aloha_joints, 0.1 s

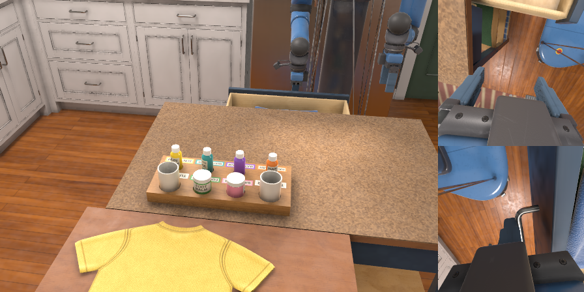R joints 0 -33 119 0 -84 -90, 228 -216 722, 1 0 -100, 100 0 1, 0. L joints -22 -7 127 -3 -112 -70, 377 110 871, 14 0 -99, -99 0 -14, 92. Torso joints 668. Base. Camera 1828 -295 1541, -81 -13 -57, -15 99 -1
[-0.379, -0.125, 2.213, -0.057, -1.956, -1.217, 0.98, 0.000, -0.584, 2.071, -0.001, -1.473, -1.567, 0.00, 0.668, 0.000, 0.000, 0.000]

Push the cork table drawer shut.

[-0.377, -0.118, 2.203, -0.056, -1.956, -1.219, 0.98, 0.004, -0.549, 2.050, -0.003, -1.446, -1.571, 0.02, 0.668, 0.000, 0.000, 0.000]
